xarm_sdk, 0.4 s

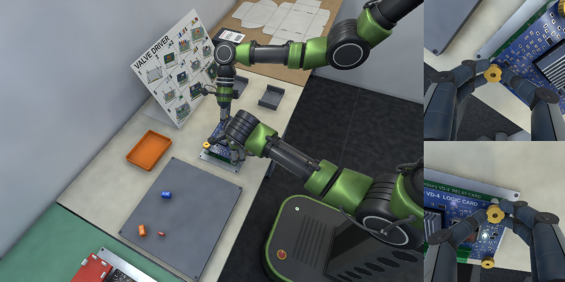R 564 -60 48, 1 -1 -100, 34 -94 1, 13, tips 0 -17 145, 12 14 146, -12 13 146. L 456 84 48, -2 1 -100, 64 -77 -2, 13, tips 0 16 145, 12 -13 146, -12 -15 146. Base. Camera 283 507 766, 31 -50 -81, -88 -46 -5
right.set_servo_cartesian([563.8, -60.0, 48.1, 179.2, -0.6, 19.7])
right.set_gripper_position(90)
right.move_thumb(0.0, -16.8, 144.7)
right.move_index(11.5, 14.0, 146.1)
right.move_middle(-11.5, 13.5, 146.0)
left.set_servo_cartesian([455.8, 84.2, 48.4, -178.9, 0.6, 39.8])
left.set_gripper_position(89)
left.move_thumb(0.0, 16.0, 145.5)
left.move_index(11.5, -13.4, 146.1)
left.move_middle(-11.5, -15.3, 146.1)
base.move(0.0, 0.0, 0.0)

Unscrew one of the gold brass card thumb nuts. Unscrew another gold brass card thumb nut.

right.set_servo_cartesian([563.0, -59.7, 49.0, 179.8, -0.3, 41.9])
right.set_gripper_position(0)
right.move_thumb(0.0, -0.2, 137.7)
right.move_index(11.5, 2.9, 142.0)
right.move_middle(-11.5, 4.6, 142.6)
left.set_servo_cartesian([456.9, 84.0, 48.7, -179.9, 0.1, 63.7])
left.set_gripper_position(1)
left.move_thumb(0.0, -2.0, 138.0)
left.move_index(11.5, -1.6, 141.2)
left.move_middle(-11.5, -3.8, 142.0)
base.move(-0.1, 0.2, 0.0)
